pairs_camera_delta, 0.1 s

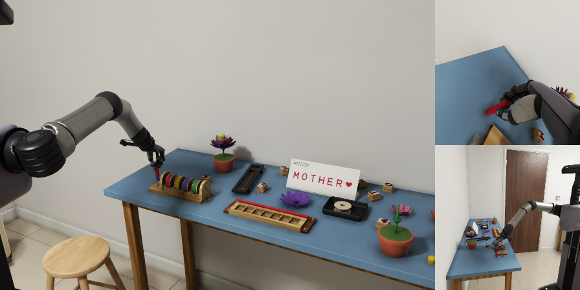R -249 86 1721, 5 93 36, 52 -33 79, 9, tips 13 29 105, 20 52 105, 5 50 105, -8 34 51. Base. Camera 740, -5 -93 -35

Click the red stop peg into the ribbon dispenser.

position x=+0 y=+0 z=+0 grip=-9 thumb thumb_x=+0 thumb_y=+7 thumb_z=-2 index index_x=-1 index_y=-5 index_z=-2 middle middle_x=+0 middle_y=-2 middle_z=-1 ring ring_x=+0 ring_y=+0 ring_z=-2 | base forward=+0 left=+0 turn_left=+0.0
